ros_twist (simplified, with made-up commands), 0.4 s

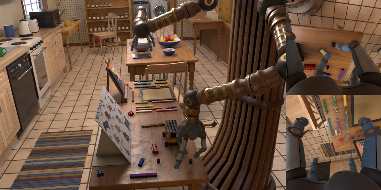R 259 -852 1074, 0 0 -100, 98 18 0, 195, tips 0 -110 179, 109 0 179, 0 109 179, -109 0 179. L 525 278 819, 0 0 -100, -50 87 0, 29, tips 0 25 179, 146 0 158, 0 -24 178, -137 0 165. Base. Camera 1150 1199 1598, -36 -85 -39, -91 41 -4

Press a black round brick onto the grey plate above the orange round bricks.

right_twist: {linear: {x: 0.000, y: 0.000, z: 0.000}, angular: {x: 0.00, y: 0.00, z: 0.00}}
right_gripper: {position: 0.195}
right_thumb: {thumb_x: 0.000, thumb_y: 0.000, thumb_z: 0.000}
right_index: {index_x: 0.000, index_y: 0.000, index_z: 0.000}
right_middle: {middle_x: 0.000, middle_y: 0.000, middle_z: 0.000}
right_ring: {ring_x: 0.000, ring_y: 0.000, ring_z: 0.000}
left_twist: {linear: {x: 0.001, y: 0.000, z: -0.065}, angular: {x: 0.00, y: 0.00, z: 0.00}}
left_gripper: {position: 0.029}
left_thumb: {thumb_x: 0.000, thumb_y: 0.000, thumb_z: 0.000}
left_index: {index_x: 0.000, index_y: 0.000, index_z: 0.000}
left_middle: {middle_x: 0.000, middle_y: 0.000, middle_z: 0.000}
left_ring: {ring_x: 0.000, ring_y: 0.000, ring_z: 0.000}
cmd_vel: {linear: {x: 0.000, y: 0.000}, angular: {z: 0.000}}
